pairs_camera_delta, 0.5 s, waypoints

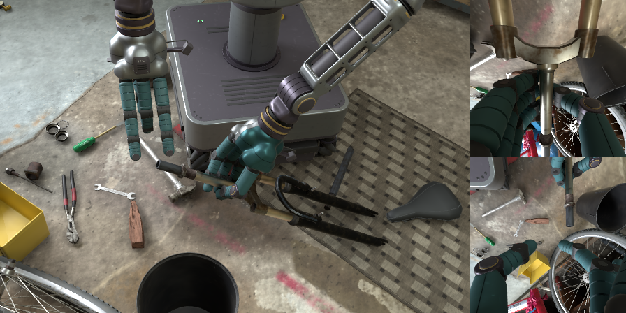R -221 -102 1262, -3 76 65, 24 64 -73, 49, tips 0 -40 232, 37 164 206, 0 37 234, -37 159 211. L -34 88 1386, -53 68 51, 20 68 -70, 0, tips 0 11 231, 37 -5 233, 0 -11 235, -37 -4 234. Camera 1402, 7 -64 -76

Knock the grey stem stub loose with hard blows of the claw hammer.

R: position x=+97 y=+56 z=-7 rotation rx=-2.0 ry=+1.5 rz=+0.4 grip=+1 thumb thumb_x=+0 thumb_y=+0 thumb_z=+0 index index_x=+0 index_y=+0 index_z=+0 middle middle_x=+0 middle_y=+0 middle_z=+0 ring ring_x=+0 ring_y=+6 ring_z=-6 | L: position x=+1 y=-3 z=-3 rotation rx=+0.1 ry=-0.5 rz=-0.1 thumb thumb_x=+0 thumb_y=-16 thumb_z=-8 index index_x=+0 index_y=+6 index_z=-3 middle middle_x=+0 middle_y=+11 middle_z=-5 ring ring_x=+0 ring_y=+9 ring_z=-4
